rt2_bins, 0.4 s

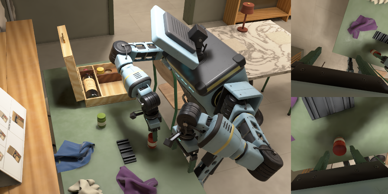R 350 55 88, -10 2 -99, -14 -99 -1, 65. L 400 381 284, 0 0 -100, 0 -100 0, 110. Base. Camera 888 1020 1192, -35 -70 -62, -90 43 3

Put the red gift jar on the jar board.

0 129 127 113 128 128 128 114 128 128 128 128 128 128 0 128 128 128
